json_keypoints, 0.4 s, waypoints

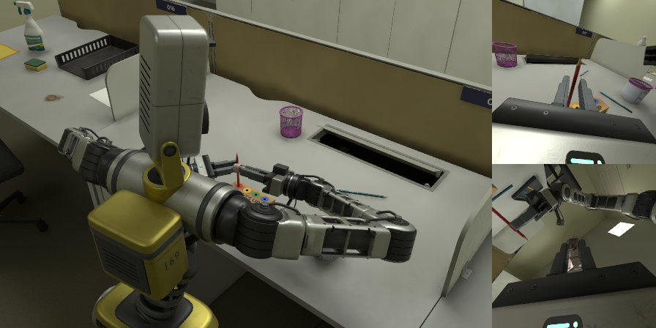R 355 11 225, -12 99 6, -92 -13 37, 21. L 461 130 130, 73 -68 0, -68 -73 0, 18. Base. Camera -544 -606 1053, 66 46 -59, 54 -84 -4
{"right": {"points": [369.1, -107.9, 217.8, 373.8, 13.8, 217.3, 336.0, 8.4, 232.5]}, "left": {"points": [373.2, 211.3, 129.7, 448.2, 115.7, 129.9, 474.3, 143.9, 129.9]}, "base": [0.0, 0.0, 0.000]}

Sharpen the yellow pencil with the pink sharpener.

{"right": {"points": [372.4, -110.0, 221.2, 375.5, 10.6, 231.9, 343.8, 7.5, 226.7]}, "left": {"points": [348.8, 238.5, 130.9, 422.9, 142.3, 132.0, 448.5, 169.4, 136.0]}}
